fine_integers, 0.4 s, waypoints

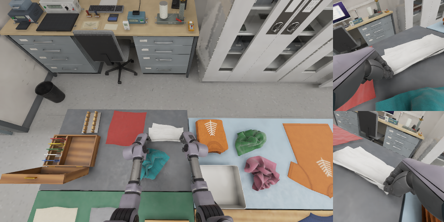R 414 -117 826, -2 32 -95, 100 5 0, 0, tips 14 39 124, 21 50 126, 5 53 123, -12 43 56, -28 40 51. L 412 116 823, -2 -32 -95, -100 6 0, 0, tips 12 -44 125, 21 -49 125, 5 -56 125, -12 -43 56, -28 -40 51. Base. Camera 220 -2 1772, 41 -1 -91, -3 -100 0
41367,-11691,82621,-19940,-20887,-3258,0,1380,3859,12416,2068,5046,12565,500,5284,12282,-1175,4269,5604,-2772,4004,5113,41217,11619,82344,19813,-21044,3257,0,1229,-4436,12493,2054,-4878,12512,500,-5623,12501,-1179,-4296,5551,-2774,-4011,5057,0,0,0

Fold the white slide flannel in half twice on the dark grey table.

40793,-11668,82273,-19939,-20896,-3233,0,1870,6634,11107,1968,3440,11843,500,4514,11883,-1157,4215,5619,-2730,3931,5170,40716,11637,81944,19813,-21044,3243,0,1878,-7606,11039,1964,-3352,11851,500,-4322,11868,-1157,-4216,5616,-2753,-4019,5050,9,3,0
